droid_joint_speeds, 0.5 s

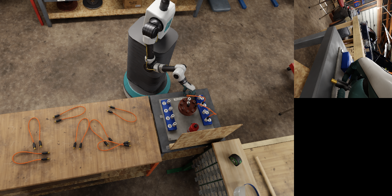R joints 13 8 119 2 -72 -35, 526 -301 870, 37 -45 -81, 87 48 14, 8, tips 17 28 106, 18 58 108, 7 44 74, -10 40 66, -21 39 59. Torso joints 290. Base. Camera 563 -1236 2387, -18 42 -89, 83 55 10

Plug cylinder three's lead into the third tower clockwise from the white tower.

[0.04, 0.01, 0.04, 0.01, -0.07, 0.00, 1.00, 0.009, 0.063, -0.041, 0.013, -0.050, -0.045, 0.000, 0.000, -0.010, 0.000, 0.000, -0.011, 0.002, 0.001, -0.007, 0.000, 0.000, 0.000, 0.000]
